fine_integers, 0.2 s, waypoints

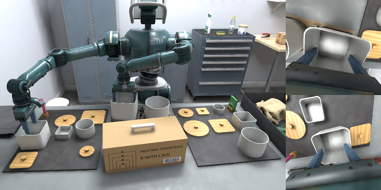R 494 -573 106, 0 0 -100, 100 3 0, 67. L 294 -142 108, -1 0 -100, -14 -99 0, 101. Base. Camera 1257 -84 696, -87 4 -49, 4 100 0
49425,-57313,10583,21840,22541,21,6679,29404,-14211,10822,-31306,2203,97,10094,0,0,0

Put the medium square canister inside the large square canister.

49424,-57312,7983,21822,22550,23,6679,29405,-14211,9322,-31310,2200,100,10400,-17,7,0
